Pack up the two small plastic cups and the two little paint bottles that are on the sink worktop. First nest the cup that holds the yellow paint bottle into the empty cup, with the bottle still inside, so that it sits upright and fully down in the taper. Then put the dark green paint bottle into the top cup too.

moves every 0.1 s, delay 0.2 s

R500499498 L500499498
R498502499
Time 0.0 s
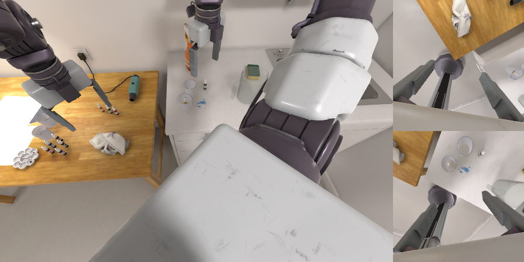C560 R506590364500600500566500575104e561501341 L422595316500600500566500575104e429494255

R493508501501501501497e491496501
R486518504503503503500e488500505
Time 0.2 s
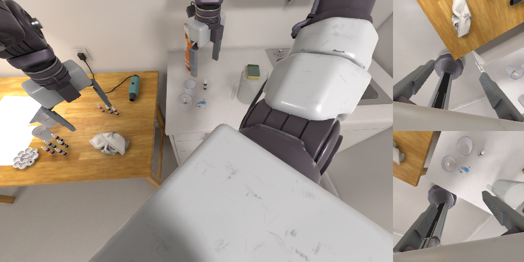C560 R506590364500600500566500575104e561501341 L422595316500600500566500575104e429494255

R479528508506506505496
R473538511509508507500
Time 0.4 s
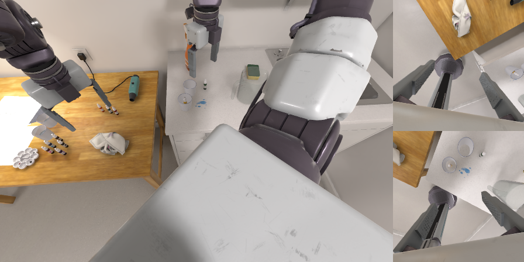C560 R505592365499600501566500575101e559501341 L422595316500600500566500575104e428494255

R468547514511511509497
R467553515512513511500
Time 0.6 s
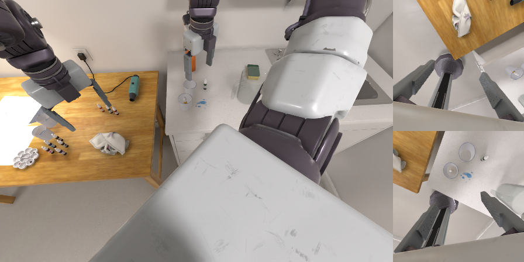C560 R500598367496600505570499572097e557502343 L422595316500600500566500575104e429494255

R468555514513513512497
R475552511512511510500
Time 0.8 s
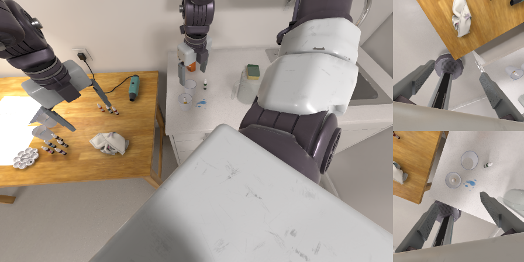C560 R494608370491599513575498566094e553506347 L422595316500600500566500575104e429494255

R482547507509508508500
R490538503505505505500
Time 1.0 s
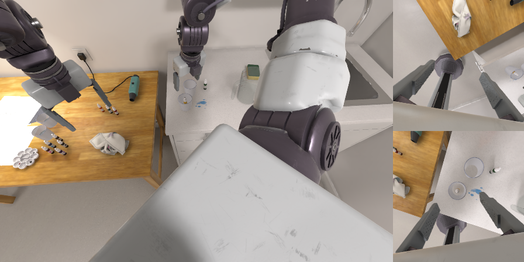C560 R488619373486596522581499559091e549512351 L422595316500600500566500575104e429494255

R496527501
R498515500
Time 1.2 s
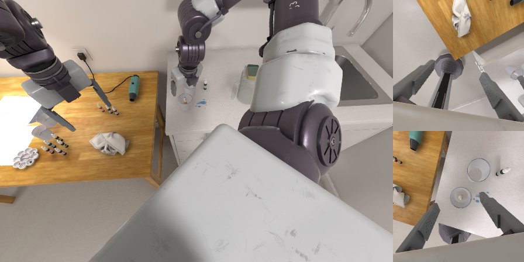C560 R485627375483595527583499556091e544518354 L422595316500600500566500575104e429494255

R499506499
hold
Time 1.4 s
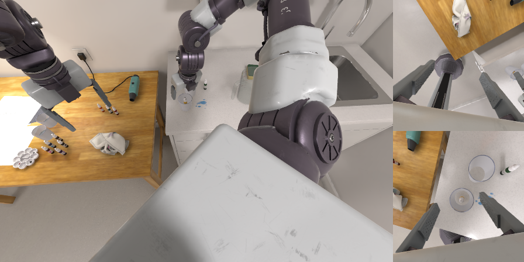C560 R484634375482594529584499554091e541522356 L422595316500600500566500575104e429493255

hold
hold
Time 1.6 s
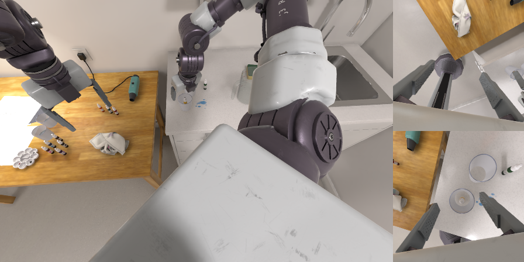C560 R484635375482594529584500554091e541523357 L422595316500600500566500575104e429493255

hold
hold
R501498497
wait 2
